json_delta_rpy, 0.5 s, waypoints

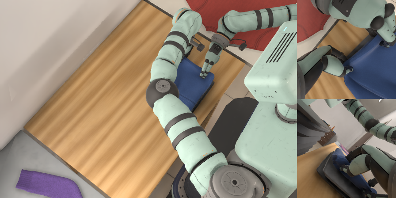R 317 -155 55, 2 58 -82, 3 82 58, 2, tips 14 33 103, 18 47 105, 8 48 105. L 416 -162 54, 2 57 -82, 3 82 57, 2, tips 13 -33 103, 18 -47 105, 4 -48 105. Base. Camera 187 425 1177, 20 -32 -92, -84 -54 1

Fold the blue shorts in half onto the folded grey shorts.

{"right": {"position": {"x": -0.4, "y": -1.1, "z": 1.6}, "rotation": {"roll": -0.1, "pitch": -0.6, "yaw": -0.3}, "grip": 0.00, "thumb": {"thumb_x": -0.4, "thumb_y": -1.2, "thumb_z": 0.6}, "index": {"index_x": -0.5, "index_y": 1.1, "index_z": -0.5}, "middle": {"middle_x": -4.1, "middle_y": 1.1, "middle_z": -0.3}}, "left": {"position": {"x": 0.7, "y": -0.6, "z": 2.7}, "rotation": {"roll": 0.3, "pitch": -0.4, "yaw": 0.0}, "grip": 0.00, "thumb": {"thumb_x": -0.5, "thumb_y": 1.8, "thumb_z": 0.1}, "index": {"index_x": -0.3, "index_y": -2.1, "index_z": 0.0}, "middle": {"middle_x": -1.0, "middle_y": -1.1, "middle_z": 0.0}}, "base": {"forward": 0.1, "left": -0.2, "turn_left": 0.0}}
